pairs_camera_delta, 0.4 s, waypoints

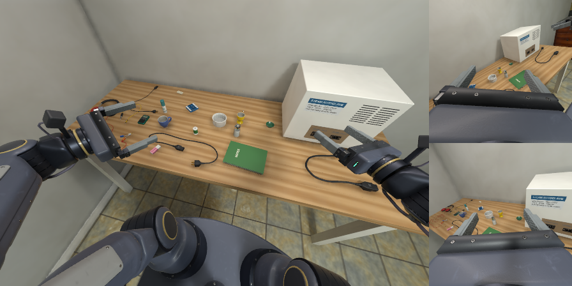R 343 -28 440, -29 -64 72, 96 -16 24, 103. L -197 -56 415, 74 -42 52, 59 78 -21, 110. Base. Camera 696, 0 -63 -78

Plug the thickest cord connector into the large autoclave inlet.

R: position x=+81 y=-24 z=+33 rotation rx=-5.9 ry=+9.9 rz=+13.7 grip=-3 | L: position x=+0 y=+0 z=+0
